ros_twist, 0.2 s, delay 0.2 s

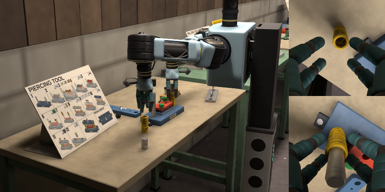R 347 -150 95, 0 -2 -100, -35 94 -2, 29, tips 19 -22 131, 19 23 131, -19 22 131, -19 -22 131. L 366 157 119, 0 0 -100, 58 -82 0, 33, tips 18 25 131, 19 -25 131, -19 -25 131, -19 25 131. Base. Camera -236 1608 665, 37 -88 -30, -92 -38 -1

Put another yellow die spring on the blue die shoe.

right_twist: {linear: {x: 0.001, y: -0.006, z: 0.105}, angular: {x: 0.00, y: 0.00, z: 0.00}}
right_gripper: {position: 0.043}
right_thumb: {thumb_x: -0.003, thumb_y: -0.062, thumb_z: 0.001}
right_index: {index_x: 0.000, index_y: 0.054, index_z: 0.001}
right_middle: {middle_x: 0.000, middle_y: 0.058, middle_z: -0.002}
right_ring: {ring_x: 0.000, ring_y: -0.057, ring_z: -0.002}
left_twist: {linear: {x: 0.015, y: -0.024, z: -0.058}, angular: {x: 0.00, y: 0.00, z: 0.00}}
left_gripper: {position: 0.033}
left_thumb: {thumb_x: 0.000, thumb_y: 0.000, thumb_z: 0.000}
left_index: {index_x: 0.000, index_y: 0.000, index_z: 0.000}
left_middle: {middle_x: 0.000, middle_y: 0.000, middle_z: 0.000}
left_ring: {ring_x: 0.000, ring_y: 0.000, ring_z: 0.000}
cmd_vel: {linear: {x: 0.000, y: 0.000}, angular: {z: 0.00}}
